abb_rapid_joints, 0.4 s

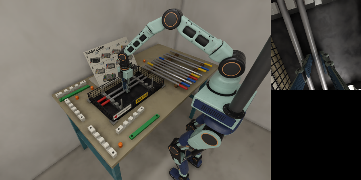R joints -15 58 12 80 -14 44 -59, 571 226 32, 0 0 -100, -100 -1 0, 27. Torso joints 402. Base. Camera -90 765 752, 55 -53 -65, -70 -71 -1
MoveAbsJ [-15.1,57.7,11.8,79.7,-14.2,44.0,-58.6], vmax, fine, tool0;
g_MoveTo 27.5;
Set_torso [401.5];
Set_base [0.0,0.0,0.0];

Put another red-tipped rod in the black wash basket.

MoveAbsJ [-14.9,52.8,10.5,82.3,-11.5,45.7,-52.3], vmax, fine, tool0;
Set_base [-0.1,0.0,0.0];
